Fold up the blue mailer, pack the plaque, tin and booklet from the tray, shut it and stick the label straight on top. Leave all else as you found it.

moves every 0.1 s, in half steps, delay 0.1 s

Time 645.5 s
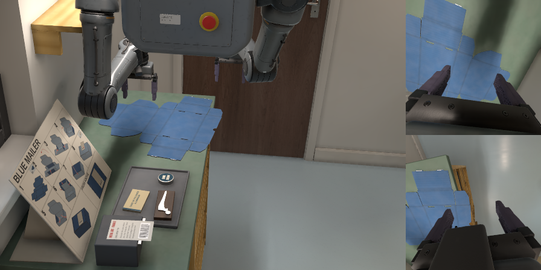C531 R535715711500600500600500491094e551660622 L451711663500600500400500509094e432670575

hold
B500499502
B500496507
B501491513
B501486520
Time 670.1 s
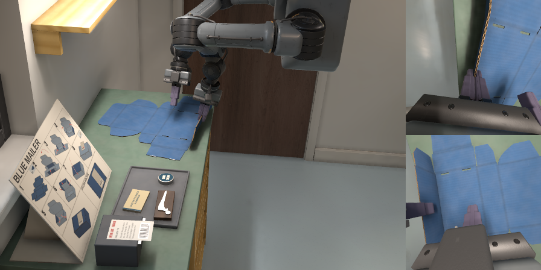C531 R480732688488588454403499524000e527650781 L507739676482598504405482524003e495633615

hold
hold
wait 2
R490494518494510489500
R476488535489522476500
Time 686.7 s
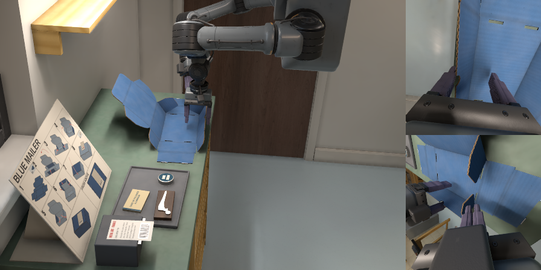C531 R496730709509581442466557575006e546660795 L504742674499600500400499510070e495635611

R483486463533428530540e396420430 L513440468510528509460
R485496451533428530535e398406416 L520468454516542515460
R485498451532428527500e409416401 L524490446522554520460
R485500448532430527500e427430390 L528500439524558521465
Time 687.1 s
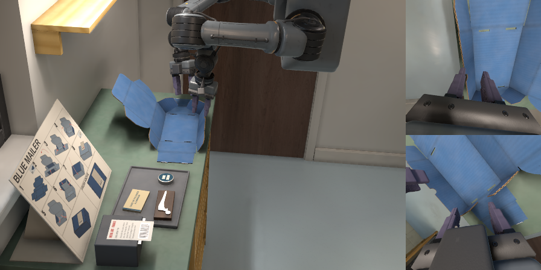C531 R491727701513596474416524548070e525644780 L507728666492599512407488534030e495625598

R487504445530436527500e438434387 L528500439525558520500
R489514441522450520500e452450392 L527502443525558520500
R494528435515466513500e467486400 L527506446524556521500
R494540435509480508500 L517512454522554520500
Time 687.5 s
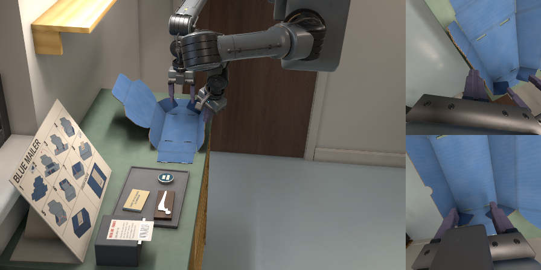C531 R489728690503600496401504513070e511630756 L512728655487594532429469563000e504627568

R496556439 L511524458521554519500
R499564453 L504534466522554520500
R500566473e500556470 L497546470524556521500e581554431
R501554490499500501500 L496548475524554521500e566554454
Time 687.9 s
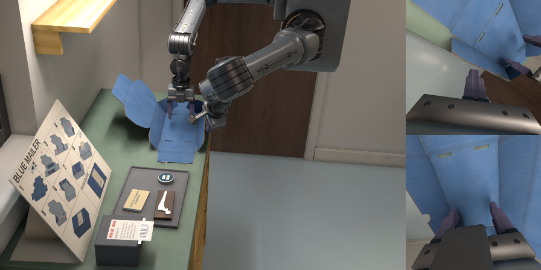C531 R488741677500600500400500504070e507636739 L515734645492583555470446579000e522636543

R503534497 L496544478519544517500e543538474
R503520500 L495532485513532512500e519524491
R504518501 L495520490509522508500
R504516501 L498510496506512505500
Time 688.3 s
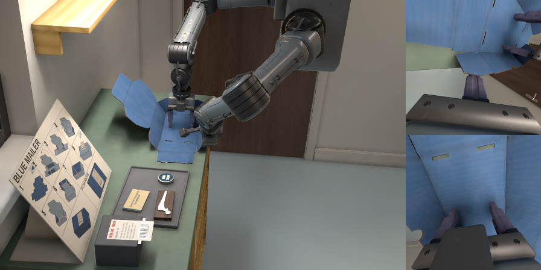C531 R488748676500600500400500504070e507643737 L514742640502575566500434575000e532645537

hold
L501504499
hold
hold
L482504484497498497500
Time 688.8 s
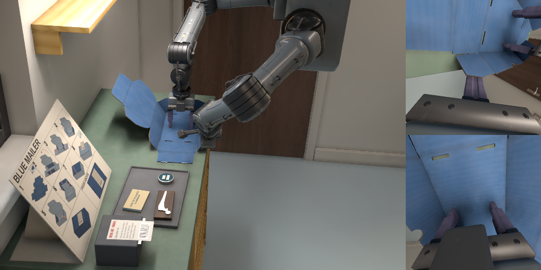C531 R488748676500600500400500504070e507643737 L513743640503574568504432573000e533645536

L463504475
L447502481
L446498500
L451490521
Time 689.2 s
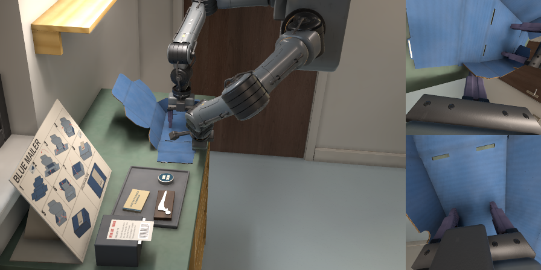C531 R488748676500600500400500504070e507643737 L505742637503574567503433574000e532644537

R504516501 L457482539
L470484548
L481490551
L490498550e464504534
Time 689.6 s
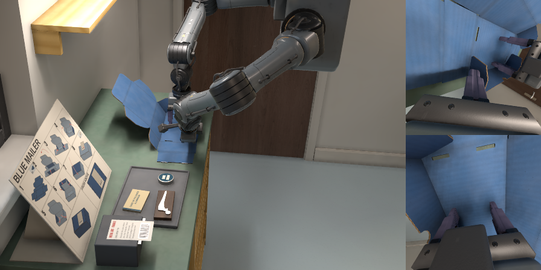C531 R488748676500600500400500504070e507643737 L497740645503574567503433574000e525645543

L494506548
L502512548
L515518546
L523518534
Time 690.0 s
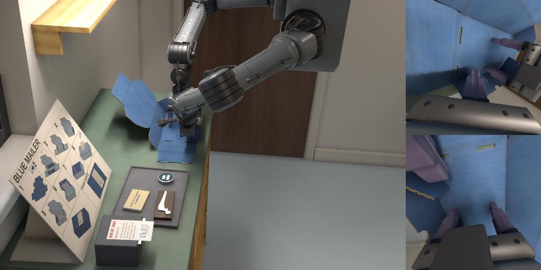C531 R488748676500600500400500504070e507643737 L496741656503574567503433574000e517647550

L528516520
L525510512499500499500
L513504501
R501500499500500500500 L499500499500500500500
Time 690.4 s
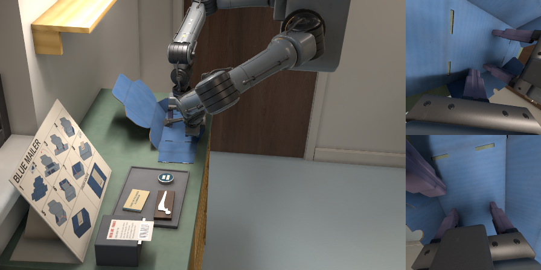C531 R488748676500600500400500504070e507643737 L500744661503575566502434575000e515650553

hold
hold
hold
hold
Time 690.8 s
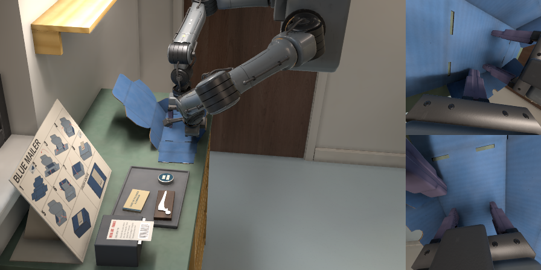C531 R489748676500600500400500504070e507643737 L500744660503575566502434575000e515650553

hold
R502498510
R504498517
R502502513
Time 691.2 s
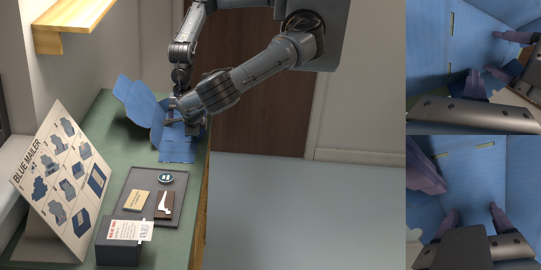C531 R489747677500600500400500504070e507643738 L500744660503575566502434575000e515650553

R502508504
R503512500
R503514500
R503516500
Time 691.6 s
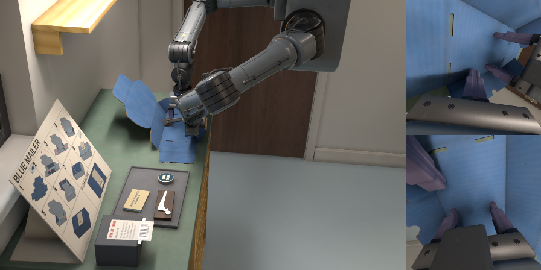C531 R489748678500600500400500504070e508643740 L500744660503575566503434575000e516650553

hold
hold
L501500499
L494492486
L481478464501498501500
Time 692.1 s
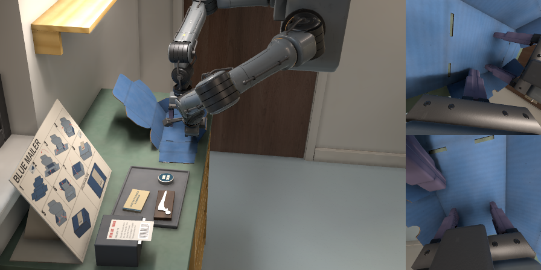C531 R489748678500600500400500504070e508643740 L500744660503575566503434575000e516650553

L483474441
L498482425
L484500413
L441518401e526486475
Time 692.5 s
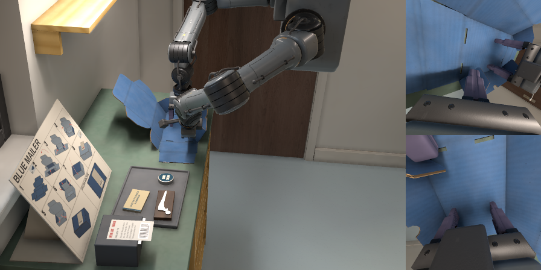C531 R489748678500600500400500504070e508643740 L497739649502574567502433574000e522646545

L398520407e496488502
L373508434e466490529
L375502465
L392500491
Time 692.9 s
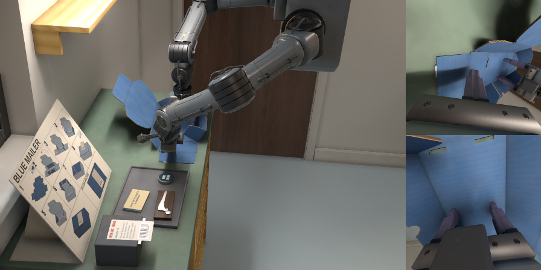C531 R489748678500600500400500504070e508643740 L477742630502574567502433574000e522643544

L423502514
L451500534
L477502544
L497506551
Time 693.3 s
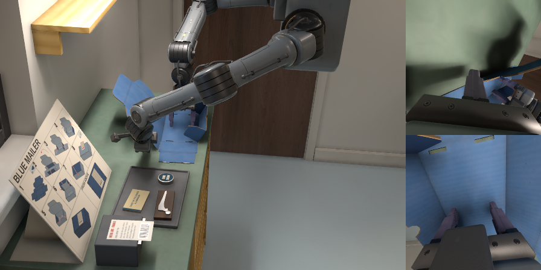C531 R489748678500600500400500504070e508643740 L459742632502574567502433574000e513645555

L517506537
L537502509
L550500489
L559496491
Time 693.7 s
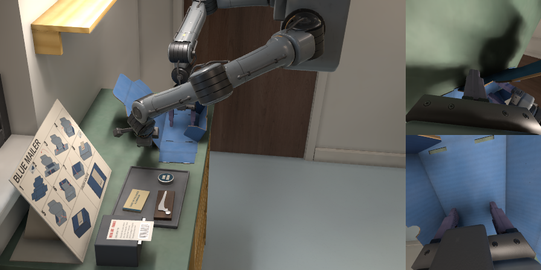C531 R489748678500600500400500504070e508643740 L461743640502574567502433574000e512646556

L558490507
L552482526
L540480542501496499500e501492496
L525484550501486499500
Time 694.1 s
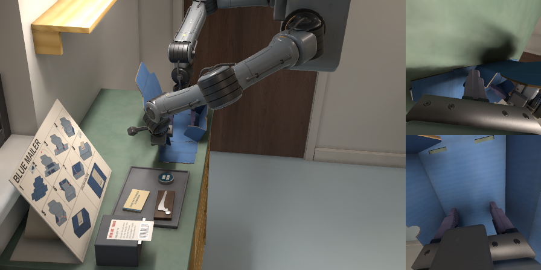C531 R489748678500600500400500504070e508643740 L473740641501574567502433574000e517645550

L517494550500474500500
L514502550500464500500
L510508549501460499500
L500514548500460500500
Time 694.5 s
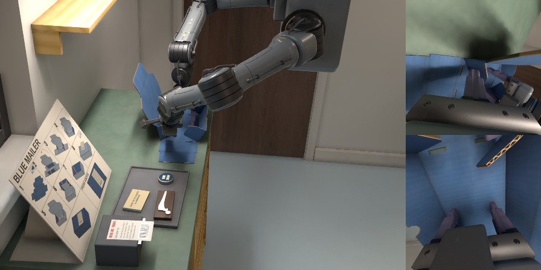C531 R489748678500600500400500504070e508643740 L477739652489574566488433573000e517647550

L491518540500468500500
L483518528501482501500
L482514516500492500500
L486508509
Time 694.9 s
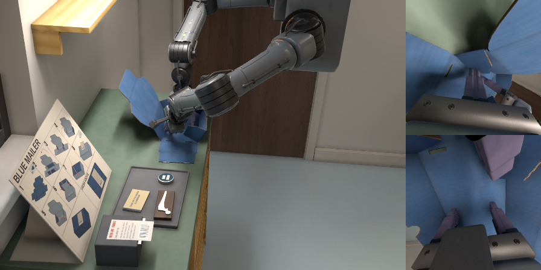C531 R489748678500600500400500504070e508643740 L476742660475574562472433569000e515653555

L494504503
hold
L500502500
hold
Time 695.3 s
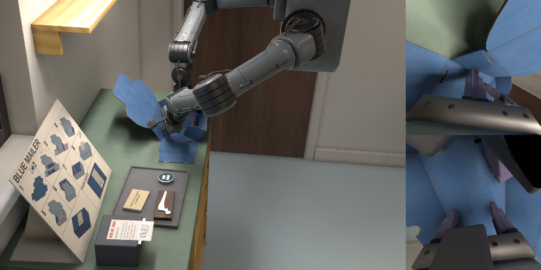C531 R489748678500600500400500504070e508643740 L474743662474574562471433568000e514654557

hold
hold
hold
L503504500
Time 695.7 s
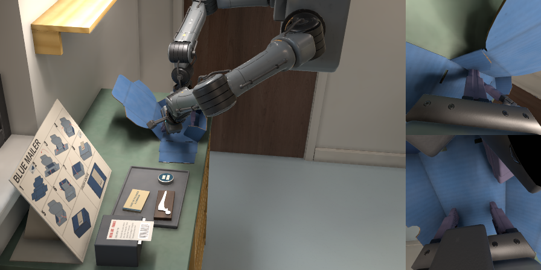C531 R489748678500600500400500504070e508643740 L473743662474574562471433568000e514654557

hold
hold
hold
L518484468500520500500
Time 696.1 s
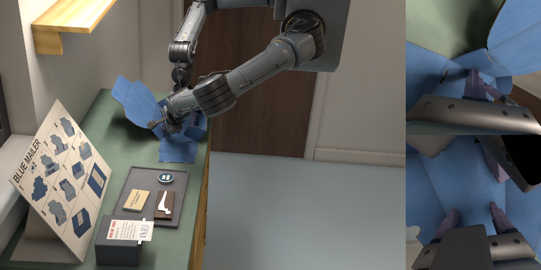C531 R489748678500600500400500504070e508643740 L474744662474574562471433568000e514654557

L531470436500542500500e523452454
L513478417500556500500e515448465
L496492415497558500500
L507498409477538498500
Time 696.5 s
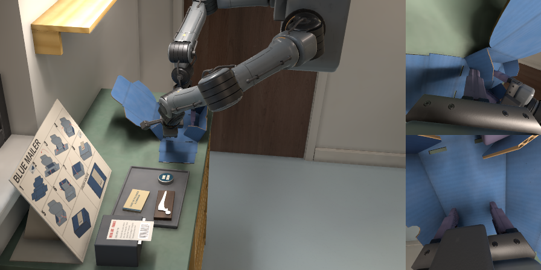C531 R489748678500600500400500504070e508643740 L477740649494574567494433574000e517647551

L526502405456514498500
L536506403446502500500
L536506403445500501500e494456500
L534508409445500501500e485462513
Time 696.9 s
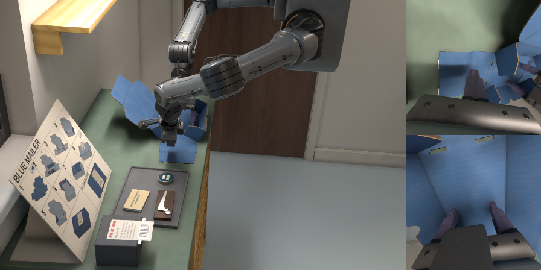C531 R489748678500600500400500504070e508643740 L482740628501591540503460591000e518637548

L527512417448500501500e481474521
L517514437462500501500
L506516460475500501500e485506519
Re501506499 L500524482477500501500e476520530
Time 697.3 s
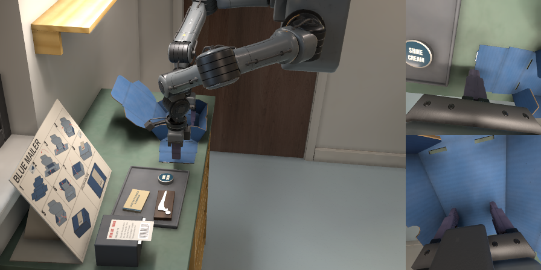C531 R489748678500600500400500504070e508644740 L486742614500599511503489599000e515632551

L501532499479500500500e467526546
L500528506486500501500
L502520504
L503512506
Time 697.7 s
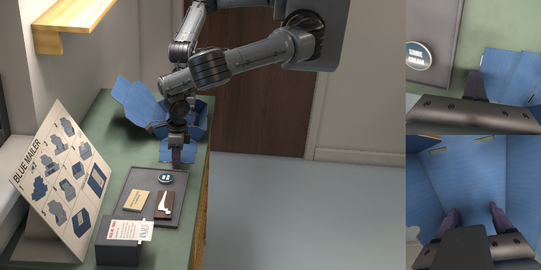C531 R489748678500600500400500504070e508643739 L486748612500600497503503600000e509636558

L503506511
L502506515506500500500
L502506518513500498500
L504502517528500499500
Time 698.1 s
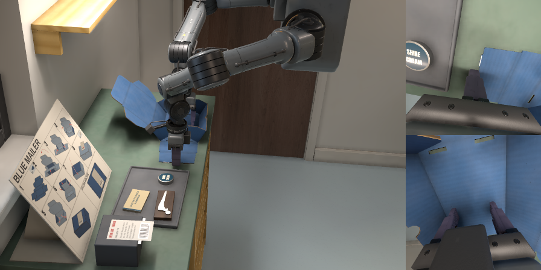C531 R489748678500600500400500504070e508643740 L486748613500600498503502600000e509637559

L505496518547500499500
R504516498 L504488520558500498500
L504482520564500498500
L502476521565500500500
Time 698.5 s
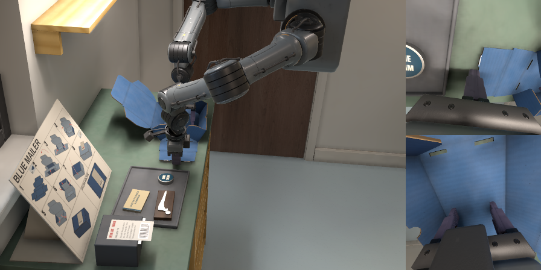C531 R489748678500600500400500504070e508643740 L487747615502595531503469595000e520638545

L501472520564500501500
L500468530554500500500
L502468540541500499500e517510491
L502470545527500500500e504504498
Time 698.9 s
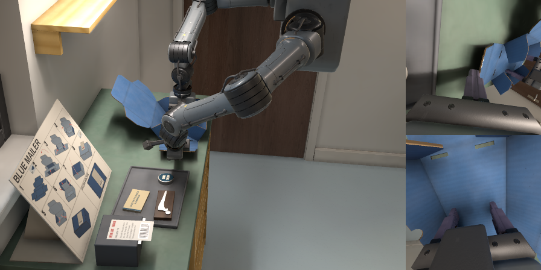C531 R489748678500600500400500504070e508643740 L486741619502574567502433574000e533642535

L504474547516500501500e493502505
L504478552503500500500
L503482554494500500500
L503482562493502502500
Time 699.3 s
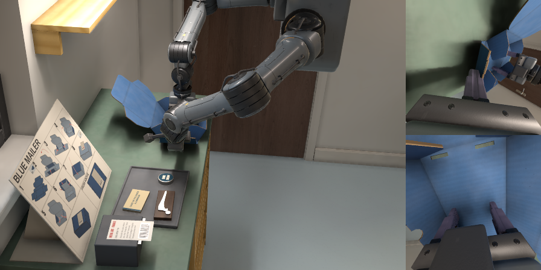C531 R489748678500600501400500504070e508643740 L487735628502569572502428569000e533642536

L503484568492502500500
L504480547490500499500
L502484537492500500500
L502492521
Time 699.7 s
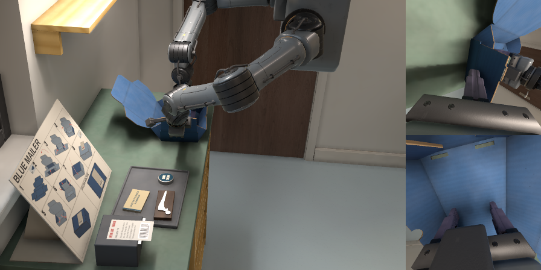C531 R489748678500600500400500504070e508643739 L487731641502573568502432573000e526641540

hold
hold
L505512480504498498500
L505526462508496500500
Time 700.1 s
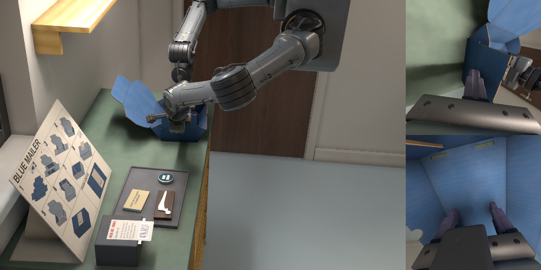C531 R489748678500600500400500504070e508643739 L487730642502574568503432574000e525641542

L505534453508498500500
R504514498 L502534456508500500500
R503500500 L501530463
R503482506 L502524474
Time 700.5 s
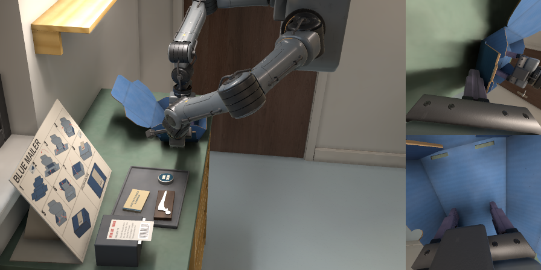C531 R489748678500600500400500504070e508643740 L488736634501570572501428570000e530644538

R498448517 L499512489
R493422532500498500500
R494422551
R499438572500498500505
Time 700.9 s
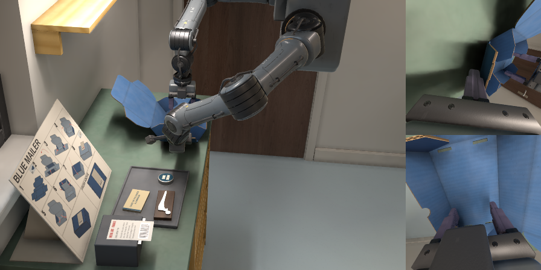C531 R489735683500600500400500503070e508637745 L488739630501569572501428569000e531645537

R503458586e524462581
R503476586e528472576
R501490568e524486557
R501498544
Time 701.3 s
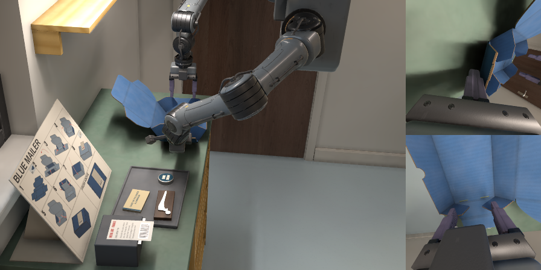C531 R489727701500600500400500502075e513629762 L488740630501569572501428569000e531645537

R501502520
hold
hold
hold
hold
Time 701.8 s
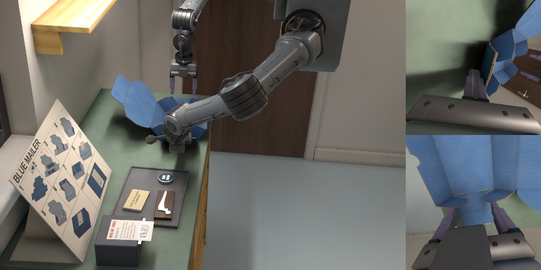C531 R489727705500600500400500502075e515628767 L488740630501569572501428569000e531645537

hold
R497500500 L499500501
hold
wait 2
R494510495500498500519
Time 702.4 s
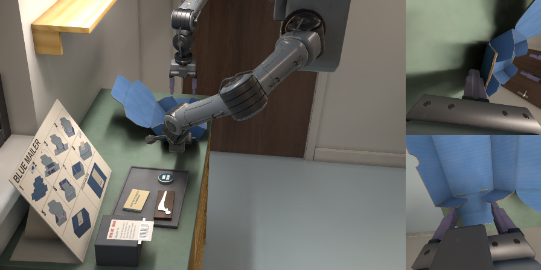C531 R489727705500600500400500502075e515628767 L488740630501569572501428569000e531645537

R490520491
R494524492
R500522497
R503518503
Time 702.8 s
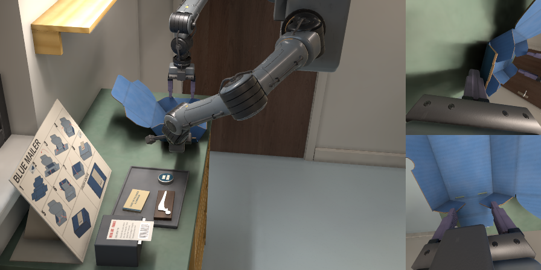C531 R487730704500600500400500502075e514630765 L487740630501569572501428569000e531645537

R509524502500500497496
R511526497
R512528492500500494478
R514530488
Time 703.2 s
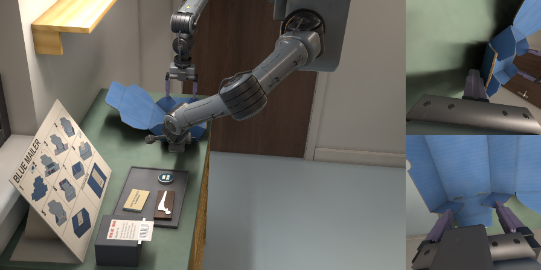C531 R487730704496600500400496502091e515630765 L487740630501569572501428569000e531645538

R511530488500498492481
R508532491
R508532494500500492487
R508536497499500489500
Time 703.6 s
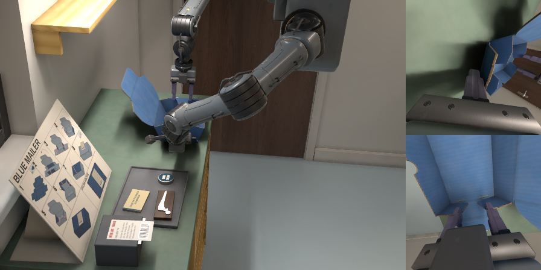C531 R488732702498600500400498501054e514632763 L487740630501569572501428569000e531645538

R507532498498500487488
R506534500501500490500
hold
R504524501500500497500
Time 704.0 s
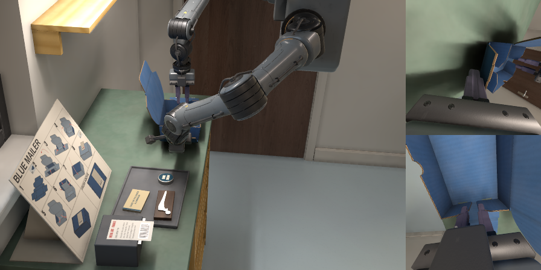C531 R489734701504600500400504501023e513634761 L487740630501569572501428569000e531645537

hold
hold
L504482517500500500515e496492502
L503464535500500500534e492484503
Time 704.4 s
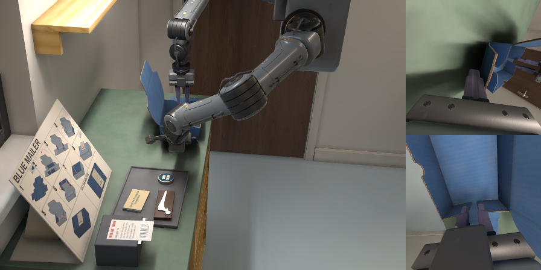C531 R489735700505600499400505501023e513634761 L487740630501569572501428569000e531645538

L501468541497500500500e482488511
L502482540492500500500
L502484540487500499500
L502484540483500501506
